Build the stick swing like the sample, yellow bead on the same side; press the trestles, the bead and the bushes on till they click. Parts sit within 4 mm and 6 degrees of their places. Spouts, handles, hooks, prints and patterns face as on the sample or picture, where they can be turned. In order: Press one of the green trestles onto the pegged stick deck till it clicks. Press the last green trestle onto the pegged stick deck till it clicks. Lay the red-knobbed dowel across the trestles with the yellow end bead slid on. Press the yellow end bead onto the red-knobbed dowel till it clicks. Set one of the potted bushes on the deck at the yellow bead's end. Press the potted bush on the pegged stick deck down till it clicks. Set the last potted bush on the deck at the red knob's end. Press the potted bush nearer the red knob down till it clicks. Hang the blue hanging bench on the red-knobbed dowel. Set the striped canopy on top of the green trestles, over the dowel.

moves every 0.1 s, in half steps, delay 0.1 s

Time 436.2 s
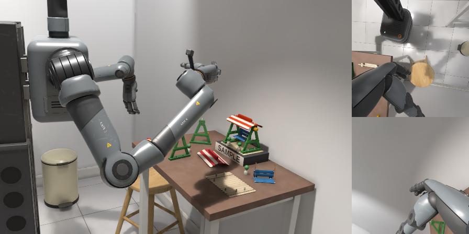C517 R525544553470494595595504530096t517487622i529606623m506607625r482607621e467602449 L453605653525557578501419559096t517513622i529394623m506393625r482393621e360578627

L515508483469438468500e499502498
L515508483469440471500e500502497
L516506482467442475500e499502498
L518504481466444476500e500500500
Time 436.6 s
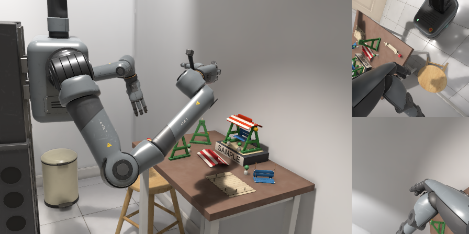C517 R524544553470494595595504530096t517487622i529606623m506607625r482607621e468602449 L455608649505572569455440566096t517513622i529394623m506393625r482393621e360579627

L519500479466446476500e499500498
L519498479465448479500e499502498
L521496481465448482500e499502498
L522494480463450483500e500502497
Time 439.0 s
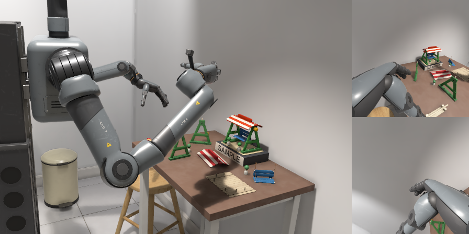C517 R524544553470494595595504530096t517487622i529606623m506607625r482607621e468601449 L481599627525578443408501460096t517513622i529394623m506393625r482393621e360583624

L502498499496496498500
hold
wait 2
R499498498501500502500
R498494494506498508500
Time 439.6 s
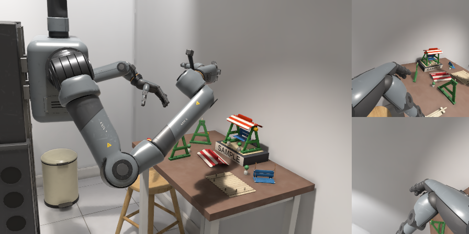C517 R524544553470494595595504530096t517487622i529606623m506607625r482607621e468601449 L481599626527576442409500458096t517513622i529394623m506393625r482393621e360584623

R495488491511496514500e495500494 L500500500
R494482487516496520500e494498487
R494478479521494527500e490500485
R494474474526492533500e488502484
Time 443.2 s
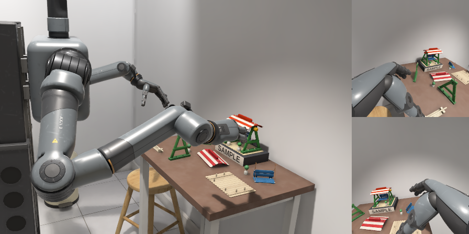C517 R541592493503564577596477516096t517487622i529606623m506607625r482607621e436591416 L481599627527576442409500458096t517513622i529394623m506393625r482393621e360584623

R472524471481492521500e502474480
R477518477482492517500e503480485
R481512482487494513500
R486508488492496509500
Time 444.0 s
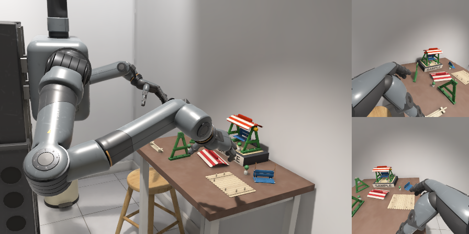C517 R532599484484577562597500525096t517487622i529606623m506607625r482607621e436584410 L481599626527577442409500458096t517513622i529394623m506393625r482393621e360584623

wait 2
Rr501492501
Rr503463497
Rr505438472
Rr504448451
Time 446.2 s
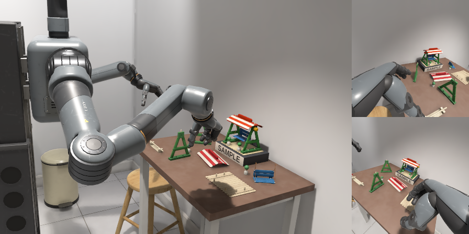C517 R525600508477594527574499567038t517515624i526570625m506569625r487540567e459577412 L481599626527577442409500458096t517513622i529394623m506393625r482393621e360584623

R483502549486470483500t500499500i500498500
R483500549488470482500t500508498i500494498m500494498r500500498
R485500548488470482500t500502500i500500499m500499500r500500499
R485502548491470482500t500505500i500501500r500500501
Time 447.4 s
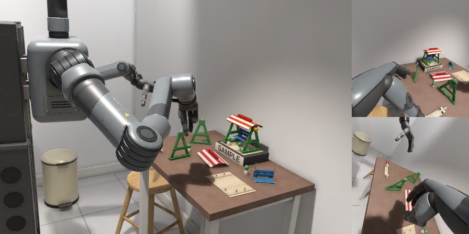C517 R516602538515599501514497599023t517527623i525567625m506566624r487540566e482577430 L481599626527577442409500458096t517513622i529394623m506393625r482393621e360584623

R483504547500470477500
R485504545503470478500
R484504544504470479500
R484506544505470478500
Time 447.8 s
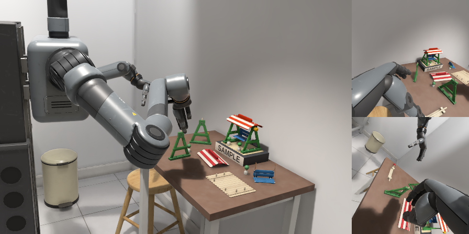C517 R513603549531595506490497599024t516526624i525567625m506567624r487540566e486578436 L481599627527577442409500458096t517513622i529394623m506393625r482393621e360584623

R485506542505470478500
R486506544507470479500
R486508544509470480500
R486510544509470480500
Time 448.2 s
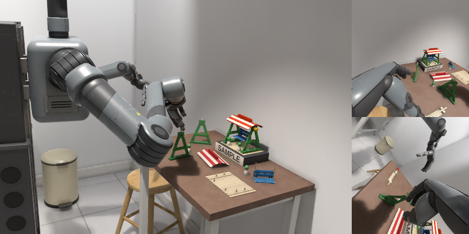C517 R510604559543589518467496594024t516526624i525567625m506567624r487540566e488579441 L481599627527577442409500458096t517513622i529394623m506393625r482393621e360584623

R490512542509470480500
R490512542511472481500
R495516535510478487500
R498518527507486492500
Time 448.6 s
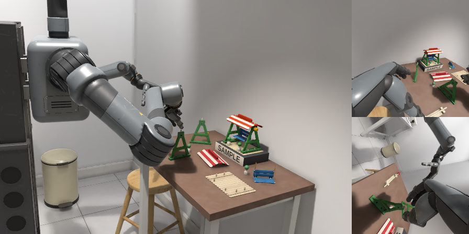C517 R508606568549580534448496585024t516526624i525567625m506567624r487540566e489580445 L481599627527577442409500458096t517513622i529394623m506393625r482393621e360584623

R499516518503492495500
R499508508
hold
hold
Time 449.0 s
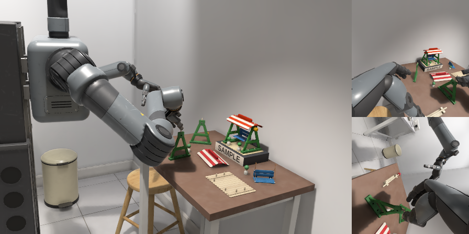C517 R508609572550578538443496582024t516526624i525567625m506567624r487540566e490581448 L481599627527577442409500458096t517513622i529394623m506393625r482393621e360584623

hold
hold
R505512503
R509524505
R510530510
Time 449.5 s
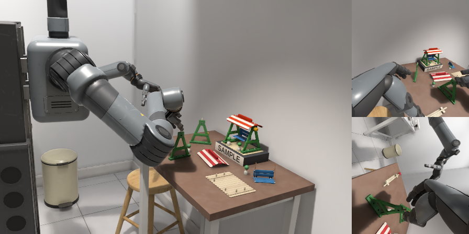C517 R509611572550578538443496582024t516526624i525567625m506567624r487540566e490582448 L481599626527577442409500458096t517513622i529394623m506393625r482393621e360584623

R512530511500502500500
R512530508
R508526507
R504514505
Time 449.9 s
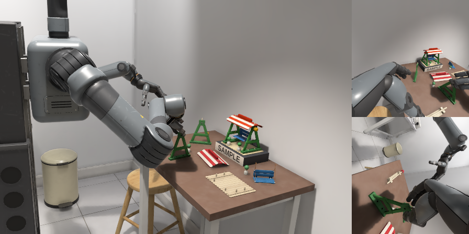C517 R511617574550578538444496583024t516526624i525567625m506567624r487540566e489584450 L481599627527577442409500458096t517513622i529394623m506393625r482393621e360584623

R501504502
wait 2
Rt500506500i500495500m500496500
hold
Rt500506500i500495500m500496500
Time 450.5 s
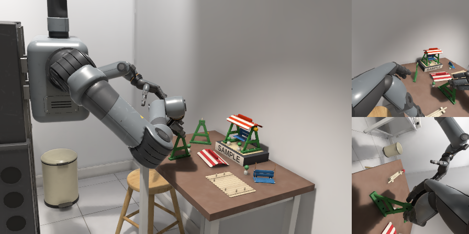C517 R512618575550578538444496583019t516529624i525565625m506565624r487540566e489584451 L481599627527577442409500458096t517513622i529394623m506393625r482393621e360584623

Rt500505500i500495500m500496500
Rt500504500i500495500m500496500
Rt500505500i500495500m500495500
Rt500505500i499495500m500495500
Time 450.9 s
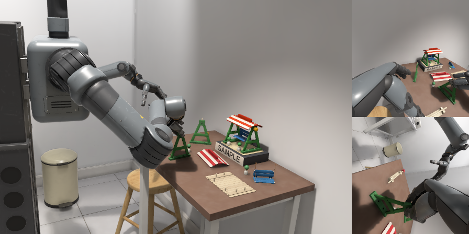C517 R512618575550578538444496583008t517535624i525559625m506559624r487540566e489584451 L481599627527577442409500458096t517513622i529394623m506393625r482393621e360584623

Rt501500500m500495500
Rt501508497i500496498m500497498
Rt503523490i499490495m500492495r500500498
Rt505536482i499484492m500487492r500500497
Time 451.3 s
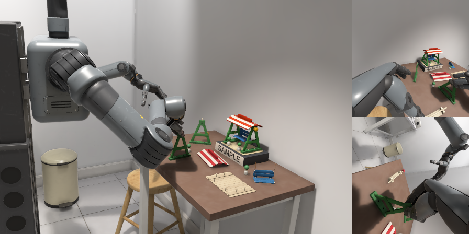C517 R512618575550578538444496583004t517536624i524556625m506556624r487540566e489584451 L481599627527577442409500458096t517513622i529394623m506393625r482393621e360584623

Rt505536481i499482492m500484491r500500497
Ri498481492r500500497
Rr500500497
Rt506534482i498481491r500500497
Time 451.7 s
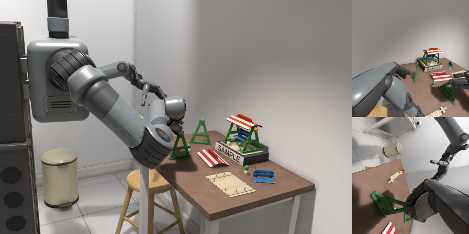C517 R512618575550578538444496583002t516539623i524557625m506557624r487540562e489584451 L481599627527577442409500458096t517513622i529394623m506393625r482393621e360584623

Rr500500497
hold
R502492499r500501498
R503480495
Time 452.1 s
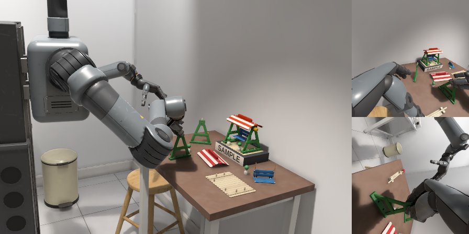C517 R512618575550578538444496583001t516538623i524556624m506557624r487540559e489584451 L481599627527577442409500458096t517513622i529394623m506393625r482393621e360584623

R511470488
R519468479500502503500r500501499
R533470464
R550474447501502502500
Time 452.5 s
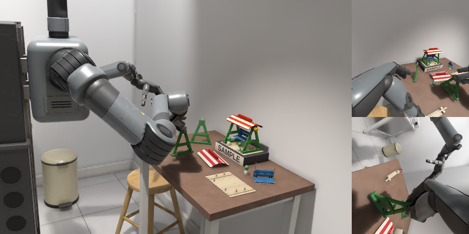C517 R515612571550578537445496583001t516538623i524556624m506557624r487542558e490581448 L481599627527576442409500458096t517513622i529394623m506393625r482393621e360584623

R563478435500504500500
R568484425500504500500e495458445
R571488423501504502500
R574494423501504502500
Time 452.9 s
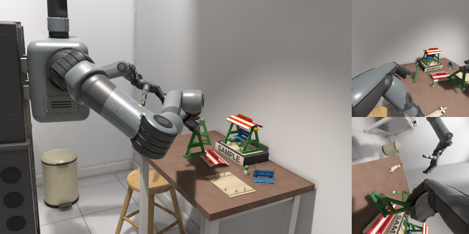C517 R528608557550578537447495584001t516538623i524556624m506557624r487542557e491572438 L481599626527576442409500458096t517513622i529394623m506393625r482393621e360584623

R573498424501504502500
R573504424501504502500
R563510435498504501500
R545516451498504501500
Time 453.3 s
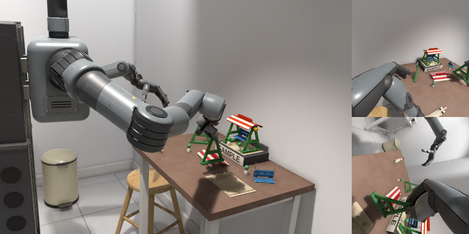C517 R544608540551578536449493586001t516538623i524556624m506557624r487542557e489564429 L481599626527576442409500458096t517513622i529394623m506393625r482393621e360584623

R531520468
R516524482
R507520492
hold
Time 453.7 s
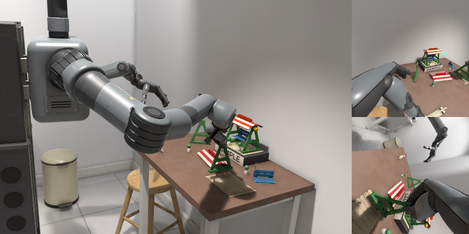C517 R550612534551579535450493587001t516538623i524556624m506557624r487542557e487564427 L481599626527577442409500458096t517513622i529394623m506393625r482393621e360584623

hold
hold
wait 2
R501504502
R501508502
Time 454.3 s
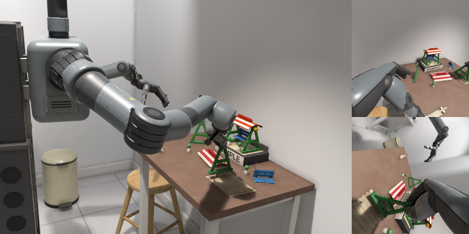C517 R550613534551579535450494587001t516538623i524556624m506557624r487542557e487564427 L481599627527577442409500458096t517513622i529394623m506393625r482393621e360584623

R501510502t507534482r500501499
R500508500
R500506500
R500506500
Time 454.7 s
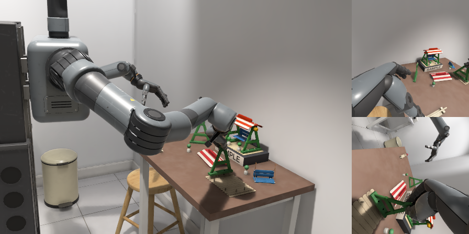C517 R551615534551579535450494587002t516538623i524556624m506556624r486543556e487565428 L481599627527577442409500458096t517513622i529394623m506393625r482393621e360584623

hold
hold
hold
R498508501
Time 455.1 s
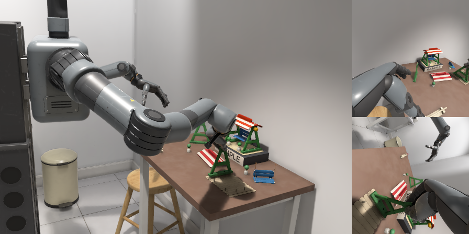C517 R551615534551579535450494587002t516538623i524556624m506556624r486543556e487566428 L481599627527577442409500458096t517513622i529394623m506393625r482393621e360584623

R498518501
R499524498
R500528497
R500536497
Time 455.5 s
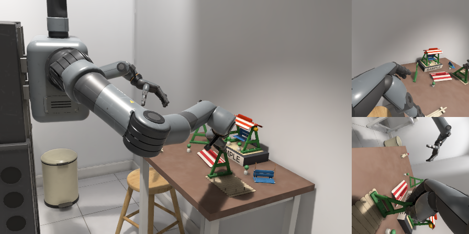C517 R551617535552578536450493587001t516539623i524556624m506557624r486543556e487567428 L481599626527576442409501458096t517513622i529394623m506393625r482393621e360584623

R499542496
R501544494
R502542496
hold
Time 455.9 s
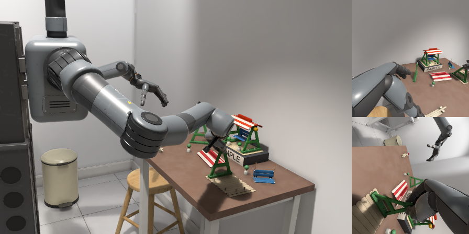C517 R550618534553577536450493587001t515538623i524556624m506556623r486543556e486568428 L480598626528576442409501458096t517513622i529394623m506393625r482393621e360584623

hold
R503530498
R502520496
R502510499
R502502499
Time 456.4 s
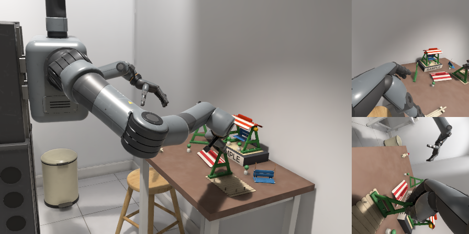C517 R550618534552577536450493587001t516538623i524556624m506556623r486543556e487568428 L480599626527576442409501458096t517513622i529394623m506393625r482393621e360584623

R502498499
R502494499
hold
hold
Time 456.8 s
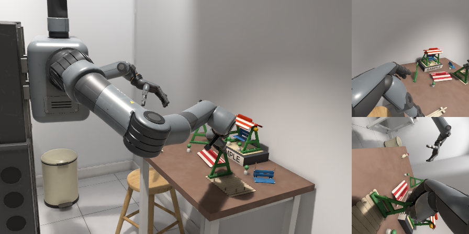C517 R550617534551579535450494587001t516538623i524556624m506556624r486543556e487567428 L481599627527577442409500458096t517513622i529394623m506393625r482393621e360584623

hold
Rt505535482
hold
hold
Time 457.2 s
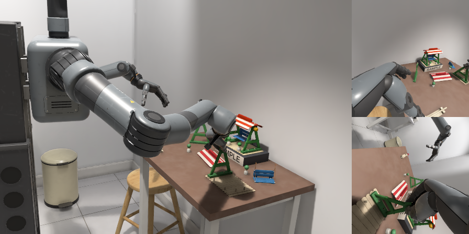C517 R551617534551579535450494587001t516538623i524556624m506556624r486543556e487567428 L481599627527577442409500458096t517513622i529394623m506393625r482393621e360584623

hold
R497502500t504525489i499487495m500489495
R496502501500502497500t501508498i500496499m500496499
Rt500499500i500501500m500501500
Rt500499500
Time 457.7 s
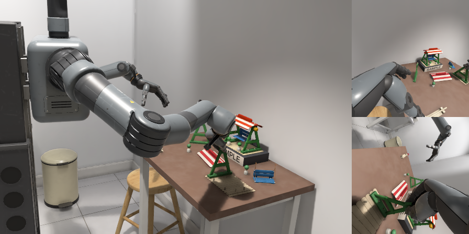C517 R550617534552578535451494587003t516538623i524557625m506557624r486543556e487567428 L481599627527577442409500458096t517513622i529394623m506393625r482393621e360584623

Rt500499499i500502499m500502499
R499500498t500499499i500502499m500502499
R495490497t500494500i501506500m500507500r500499502
R489474493t500490501i501508501m500509501r500498506
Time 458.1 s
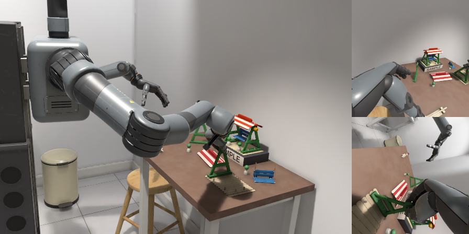C517 R550617534552578535451494587007t516535623i525559624m506559624r486543556e487567428 L481599627527577442409500458096t517513622i529394623m506393625r482393621e360584623

R484460490t501493501m500506501r500497507
R482454487r500498506
R484462490r500500504e495470481
R489470493r500500503
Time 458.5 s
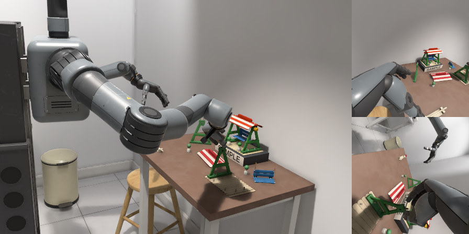C517 R547609532552578535451494587023t517527624i525567625m506567624r487540563e485563424 L481599626527576442409500458096t517513622i529394623m506393625r482393621e360584623

R495484497
hold
R500500500
hold
hold
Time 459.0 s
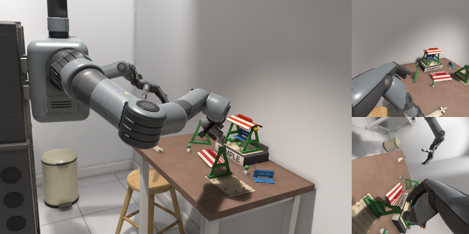C517 R546605531552578535451494587024t517527624i525567625m506567624r487540566e485559422 L481599627527577442409500458096t517513622i529394623m506393625r482393621e360584623

R497484512497500502500
R496468531495502507500
R496454557492508516500
R497450579490512523500
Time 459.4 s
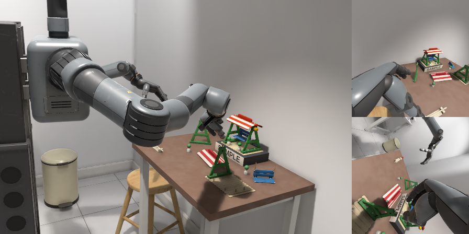C517 R545601535550581532453494588024t517527624i525567625m506567624r487540566e487559424 L481599626527577442409500458096t517513622i529394623m506393625r482393621e360584623

R496456595490514523500
R495466603492516522500
R492478606494518518500
R491488607497518512500
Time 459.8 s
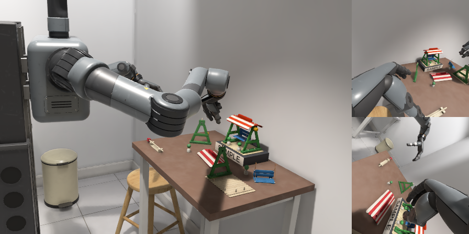C517 R544593556538590521464493593024t517527624i525567625m506567624r487540566e498559442 L481599627527577442409500458096t517513622i529394623m506393625r482393621e360584623

R488500607498518507500
R485508606498520501500
R484514605502522496500
R482520606503522490500
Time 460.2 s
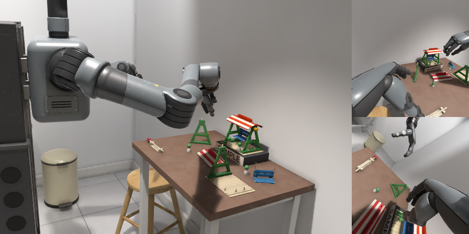C517 R541593579536592514478494597024t517527624i525567625m506567624r487540566e504560463 L481599627527577442409500458096t517513622i529394623m506393625r482393621e360584623

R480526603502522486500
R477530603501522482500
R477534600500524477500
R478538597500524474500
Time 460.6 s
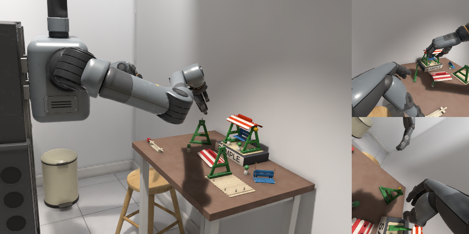C517 R537598601547588507494496600024t517527624i525567625m506567624r487540566e502565484 L481599627527577442409500458096t517513622i529394623m506393625r482393621e360584623

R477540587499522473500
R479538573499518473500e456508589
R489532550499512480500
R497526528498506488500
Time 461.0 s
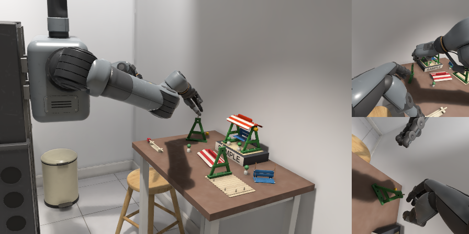C517 R532606619563578497509497600024t517527624i525567625m506567624r487540566e493567505 L481599627527577442409500458096t517513622i529394623m506393625r482393621e360584623

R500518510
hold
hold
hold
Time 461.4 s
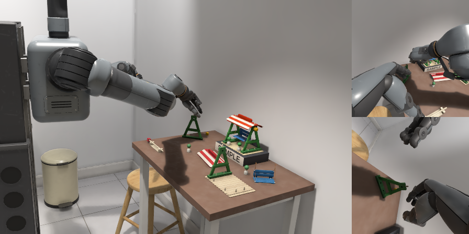C517 R533609621565576495511497599024t517527624i525567625m506567624r487540566e489568511 L481599627527577442409500458096t517513622i529394623m506393625r482393621e360584623

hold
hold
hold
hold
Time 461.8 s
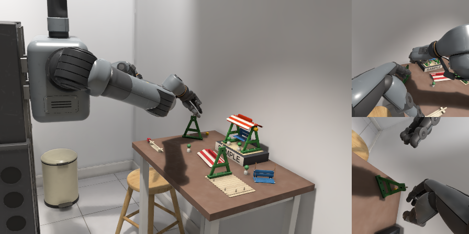C517 R533609621565576495511497599024t517527624i525567625m506567624r487540566e489568511 L481599627527577442409500458096t517513622i529394623m506393625r482393621e360584623

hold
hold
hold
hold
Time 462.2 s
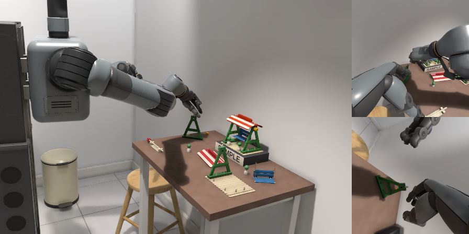C517 R533609621565576495511497599024t517527624i525567625m506567624r487540566e489568510 L481599627527577442409500458096t517513622i529394623m506393625r482393621e360584623

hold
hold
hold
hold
